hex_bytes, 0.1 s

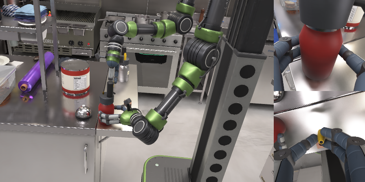R -67 524 1041, 0 100 3, 12 -3 99, 3, tips 0 -10 145, 12 10 147, -12 10 146. L -74 596 895, -85 17 49, 50 0 87, 57, tips 0 38 145, 12 -36 146, -12 -36 146. Base. Camera 652, 4 48 88, 100 -9 0

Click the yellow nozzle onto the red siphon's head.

81A70E7477DE7FC801FFF800800800800800800800800800800800800800800800AA6800800800800800800800800800800800800
